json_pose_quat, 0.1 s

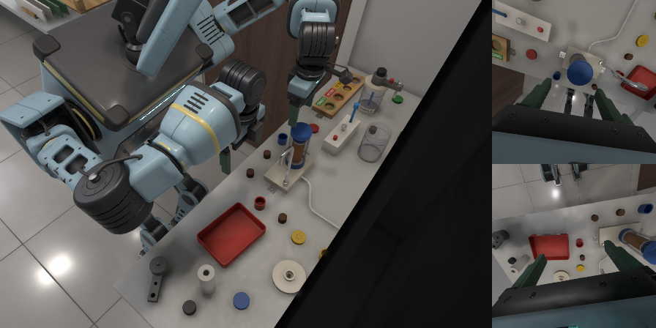R 432 -10 198, 0 0 -100, 0 100 0, 110. L 481 187 209, -1 0 -100, 5 -100 0, 82. Base. Camera 728 -444 821, -34 52 -78, 82 57 2
{"right": {"position": [0.432, -0.010, 0.198], "rotation": [0.002, 0.000, 1.000, -0.001], "gripper": 0.110}, "left": {"position": [0.481, 0.187, 0.209], "rotation": [0.002, 1.000, 0.024, -0.003], "gripper": 0.082}, "base": [0.000, 0.000, 0.000]}

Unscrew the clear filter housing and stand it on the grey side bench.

{"left": {"position": [0.490, 0.178, 0.204], "rotation": [0.002, 0.998, -0.068, -0.004]}}
